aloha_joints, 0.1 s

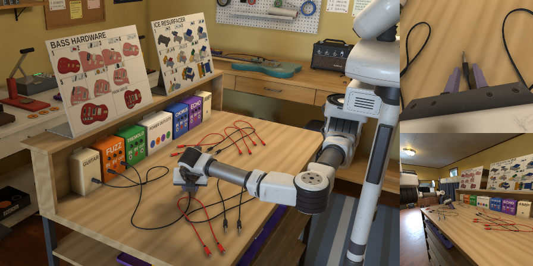R joints -95 83 93 102 65 67 60, 674 228 866, 31 -54 -79, -87 -49 -1, 30. Torso joints 619. Base. Camera 67 1304 1600, 43 -81 -39, -87 -48 3
[-1.659, 1.445, 1.618, 1.780, 1.138, 1.171, 1.055, 0.27, 0.619, 0.000, 0.000, 0.000]

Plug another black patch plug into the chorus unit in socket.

[-1.654, 1.447, 1.621, 1.776, 1.137, 1.175, 1.051, 0.00, 0.619, 0.000, 0.000, 0.000]
